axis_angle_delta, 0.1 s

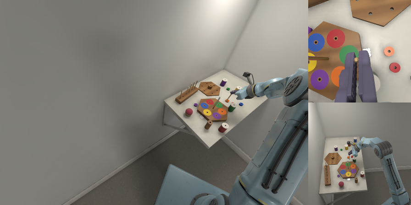R 698 0 141, 37 61 -70, 86 -51 1, 4. Base. Camera 10 218 656, 59 28 -76, 43 -90 0

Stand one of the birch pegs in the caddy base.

position: -4.9 0.4 0.0; rotation: -0.02 0.03 1.00 13.8; gripper: 0.0
base: 0.0 0.0 0.0
